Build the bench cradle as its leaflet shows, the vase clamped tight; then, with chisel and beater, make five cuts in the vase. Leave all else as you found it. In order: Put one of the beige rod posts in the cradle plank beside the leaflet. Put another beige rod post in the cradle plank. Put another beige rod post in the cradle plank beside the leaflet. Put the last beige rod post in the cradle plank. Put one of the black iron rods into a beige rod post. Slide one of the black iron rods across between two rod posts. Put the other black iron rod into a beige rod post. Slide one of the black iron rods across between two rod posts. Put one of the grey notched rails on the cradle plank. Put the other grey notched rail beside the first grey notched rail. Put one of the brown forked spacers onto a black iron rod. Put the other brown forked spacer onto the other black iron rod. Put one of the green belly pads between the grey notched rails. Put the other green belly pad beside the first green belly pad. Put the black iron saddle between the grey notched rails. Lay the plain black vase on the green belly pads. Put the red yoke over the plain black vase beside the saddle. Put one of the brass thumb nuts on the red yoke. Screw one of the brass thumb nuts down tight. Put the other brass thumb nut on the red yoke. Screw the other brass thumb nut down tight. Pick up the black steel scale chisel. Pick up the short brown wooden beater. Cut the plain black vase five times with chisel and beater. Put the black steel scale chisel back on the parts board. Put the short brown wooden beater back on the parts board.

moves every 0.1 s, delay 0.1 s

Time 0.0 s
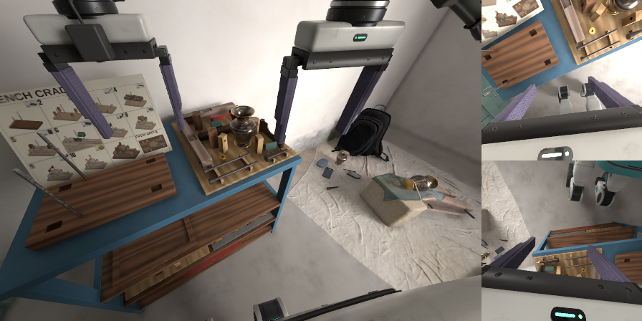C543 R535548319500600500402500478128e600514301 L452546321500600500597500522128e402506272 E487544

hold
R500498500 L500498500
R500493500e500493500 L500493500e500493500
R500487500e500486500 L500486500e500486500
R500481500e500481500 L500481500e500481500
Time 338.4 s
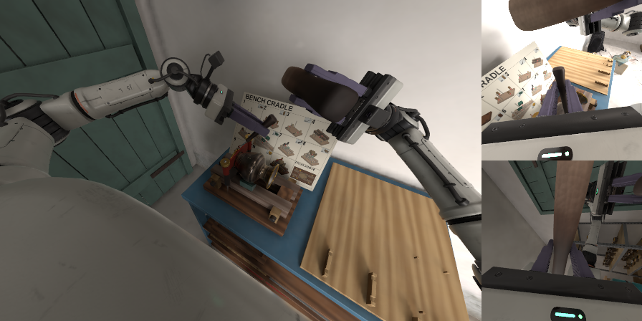C547 R526529321407463492466591475039e593565252 L519572346584553491498487401018e396547318 E531547

R531535495484499483500 L506502493505513499500
R534538495482500481500 L509503491508520500500
R535539494481500481500 L510504489511526500500
R536540494481502481500 L511505487511528499500
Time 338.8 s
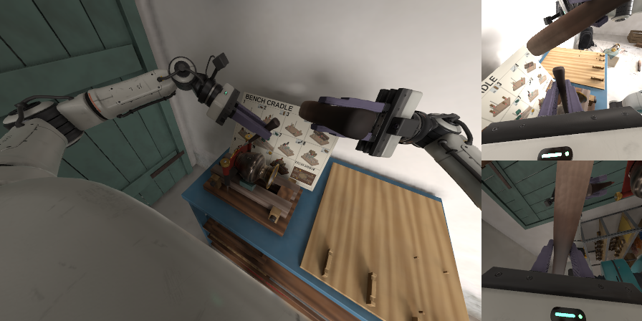C547 R539543319401486499488587452039e603559246 L521573344581554479479494403018e402550321 E531547

R536540494481503481500 L511506487511528499500
R536539494481504481500 L510506487512529500500
R536539494481506481500 L509507488512529500500
R537540495482508482500 L509507489512528500500
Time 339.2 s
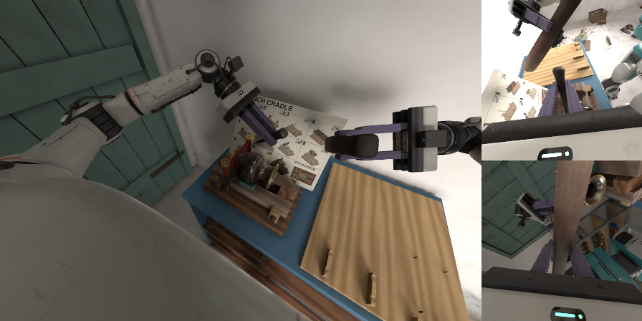C547 R555562317401515503508568428039e610553241 L526576338567559455438510422018e419554329 E531547

R538539495482509482500 L509507489512528499500
R539539494482510482500 L509507490511529499500
R539539494483512482500 L509508491511529500500
R539539494484514483500 L509510491512528500500
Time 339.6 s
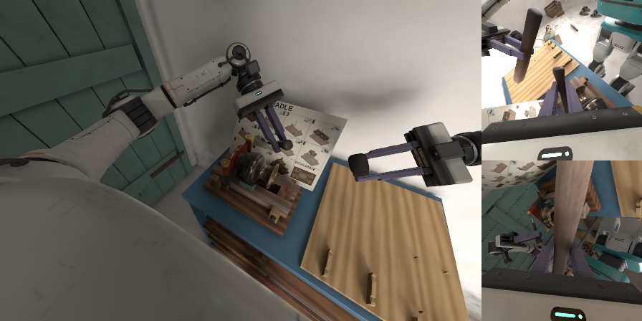C547 R570577314409540507513545411039e613547236 L529579334547567442414521454018e439552334 E531547

R539538494485514483500 L508511491512528499500
R539537495486515483500 L508511492512529499500e538484498
R540537495486517483500 L509512493512529499500e537479497
R541537494487518483500 L509513494512528499500e533479495
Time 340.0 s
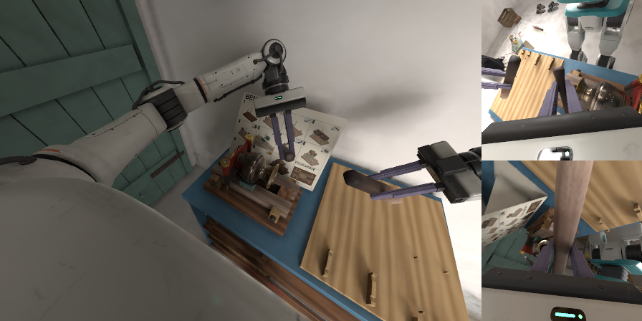C547 R589597311427567512498516401039e617545232 L534584329517578440404526506018e458546334 E531547

R541537494489519483500 L509514494512528499500e531480493
R541537494490520484500 L509515495512529500500e531482490
R541536494491520484500 L509516496511529500500e530488489
R540534494492520484500e503498495 L510517496511529499500
